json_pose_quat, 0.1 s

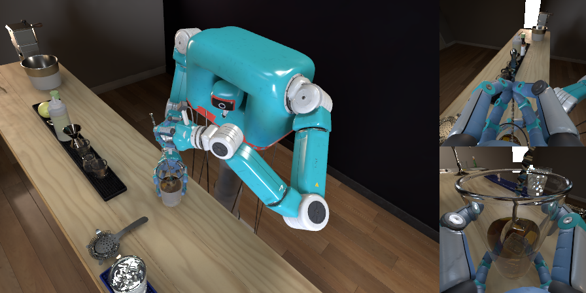R 399 78 1116, 58 79 -20, 49 -53 -69, 101, tips 0 -62 123, 61 0 123, 0 52 123, -50 0 123. L 403 36 1319, 30 -91 -27, -61 -40 68, 2, tips 0 7 121, 8 0 122, 0 -8 122, -8 0 122. Camera 751 577 1821, -57 -50 -65, -71 70 8
{"right": {"position": [0.399, 0.078, 1.116], "rotation": [0.480, -0.772, -0.058, -0.413], "gripper": 0.101, "thumb": [0.000, -0.062, 0.123], "index": [0.061, 0.000, 0.123], "middle": [0.000, 0.052, 0.123], "ring": [-0.050, 0.000, 0.123]}, "left": {"position": [0.403, 0.036, 1.319], "rotation": [0.515, 0.775, -0.183, 0.316], "gripper": 0.002, "thumb": [0.000, 0.007, 0.121], "index": [0.008, 0.000, 0.122], "middle": [0.000, -0.008, 0.122], "ring": [-0.008, 0.000, 0.122]}}

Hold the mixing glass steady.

{"right": {"rotation": [0.481, -0.771, -0.058, -0.414], "gripper": 0.086, "thumb": [-0.001, -0.054, 0.124], "index": [0.047, 0.007, 0.125], "middle": [-0.006, 0.034, 0.122], "ring": [-0.032, 0.006, 0.122]}, "left": {"position": [0.410, 0.034, 1.317], "gripper": 0.000, "thumb": [0.000, -0.001, 0.117], "index": [-0.005, 0.000, 0.115], "middle": [0.000, 0.004, 0.115], "ring": [0.005, 0.000, 0.115]}}
